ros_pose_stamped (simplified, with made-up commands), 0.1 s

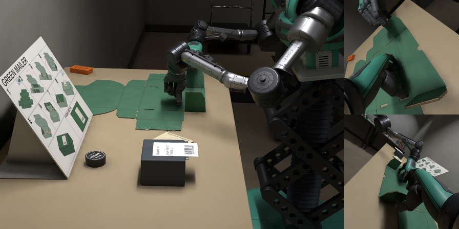R 412 -81 840, 8 44 -89, 16 88 45, 27, tips 16 17 107, 16 76 108, 6 43 75, -10 40 66, -21 39 59. L 462 80 785, 0 13 -99, -7 99 12, 33, tips 15 -13 109, 16 -78 109, 6 -44 74, -10 -40 66, -21 -39 60. Base. Camera 452 1759 1446, 2 -92 -39, -100 -3 2
right_pose: {position: {x: 0.4117, y: -0.0814, z: 0.8401}, orientation: {x: 0.088, y: 0.969, z: 0.231, w: 0.022}}
right_gripper: {position: 0.0274}
right_thumb: {thumb_x: 0.0160, thumb_y: 0.0173, thumb_z: 0.1065}
right_index: {index_x: 0.0163, index_y: 0.0760, index_z: 0.1078}
right_middle: {middle_x: 0.0062, middle_y: 0.0435, middle_z: 0.0747}
right_ring: {ring_x: -0.0099, ring_y: 0.0400, ring_z: 0.0659}
right_little: {little_x: -0.0210, little_y: 0.0394, little_z: 0.0591}
left_pose: {position: {x: 0.4618, y: 0.0802, z: 0.7845}, orientation: {x: -0.033, y: 0.997, z: 0.063, w: 0.004}}
left_gripper: {position: 0.0327}
left_thumb: {thumb_x: 0.0149, thumb_y: -0.0131, thumb_z: 0.1095}
left_index: {index_x: 0.0157, index_y: -0.0779, index_z: 0.1091}
left_middle: {middle_x: 0.0062, middle_y: -0.0436, middle_z: 0.0743}
left_ring: {ring_x: -0.0096, ring_y: -0.0400, ring_z: 0.0663}
left_little: {little_x: -0.0213, little_y: -0.0390, little_z: 0.0597}
base: {forward: 0.0000, left: 0.0000, turn_left: 0.000}

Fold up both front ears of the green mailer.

right_pose: {position: {x: 0.4139, y: -0.0534, z: 0.8459}, orientation: {x: 0.088, y: 0.969, z: 0.232, w: 0.021}}
right_gripper: {position: 0.0269}
right_thumb: {thumb_x: 0.0156, thumb_y: 0.0176, thumb_z: 0.1064}
right_index: {index_x: 0.0163, index_y: 0.0760, index_z: 0.1079}
right_middle: {middle_x: 0.0060, middle_y: 0.0435, middle_z: 0.0750}
right_ring: {ring_x: -0.0099, ring_y: 0.0401, ring_z: 0.0656}
right_little: {little_x: -0.0207, little_y: 0.0395, little_z: 0.0592}
left_pose: {position: {x: 0.4608, y: 0.0826, z: 0.7708}, orientation: {x: -0.033, y: 0.996, z: 0.077, w: -0.001}}
left_gripper: {position: 0.0413}
left_thumb: {thumb_x: 0.0149, thumb_y: -0.0130, thumb_z: 0.1095}
left_index: {index_x: 0.0127, index_y: -0.0949, index_z: 0.1131}
left_middle: {middle_x: 0.0063, middle_y: -0.0436, middle_z: 0.0749}
left_ring: {ring_x: -0.0097, ring_y: -0.0395, ring_z: 0.0663}
left_little: {little_x: -0.0209, little_y: -0.0384, little_z: 0.0594}
base: {forward: 0.0000, left: -0.0001, turn_left: 0.000}
